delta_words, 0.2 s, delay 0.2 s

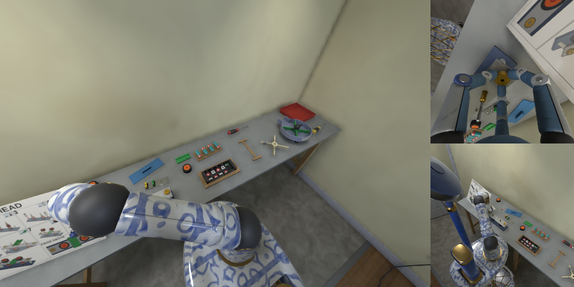R -471 713 198, 2 100 6, -61 -4 79, 22, tips 0 -19 145, 17 9 145, -18 9 146. Base. Camera 804, 0 74 67, 100 0 0

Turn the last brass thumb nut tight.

R up 1 tipaway 1 cw 49 tipleft 3 open 1t500499500i501500500m499500500
